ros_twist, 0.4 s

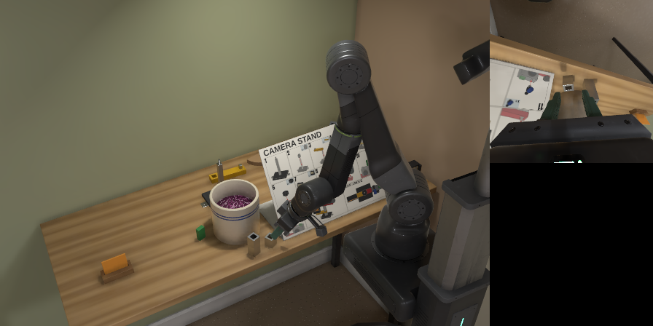R 241 306 89, 43 25 -87, -50 87 0, 41. Base. Camera -786 801 1191, 75 -29 -60, -39 -92 -5

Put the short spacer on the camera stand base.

twist: {linear: {x: 0.004, y: 0.000, z: -0.015}, angular: {x: -0.02, y: 0.00, z: 0.02}}
gripper: {position: 0.041}
cmd_vel: {linear: {x: 0.000, y: 0.000}, angular: {z: 0.000}}
